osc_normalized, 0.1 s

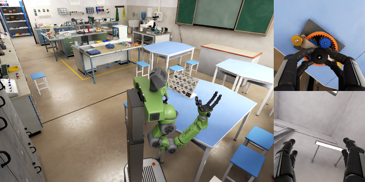R 325 -238 693, -9 -8 99, -99 -8 -9, 126, tips 18 -74 147, 18 74 147, -18 74 147, -18 -74 147. L 375 582 98, -1 -3 -100, 88 -48 1, 27, tips 19 21 145, 18 -21 145, -18 -21 145, -18 22 145. Base. Camera -294 -953 1233, 17 84 -51, 98 -20 0

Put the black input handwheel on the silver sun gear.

[0.000, 0.000, 0.000, 0.000, 0.000, 0.000, -1.00, 0.000, 0.000, 0.000, 0.000, 0.000, 0.000, 0.000, 0.000, 0.000, 0.000, 0.000, 0.000, 0.003, -0.001, -0.013, 0.000, 0.000, 0.000, 0.82, 0.000, 0.000, 0.000, 0.006, 0.000, 0.000, 0.006, 0.005, 0.000, 0.000, 0.000, 0.000, 0.000, 0.000, 0.000]
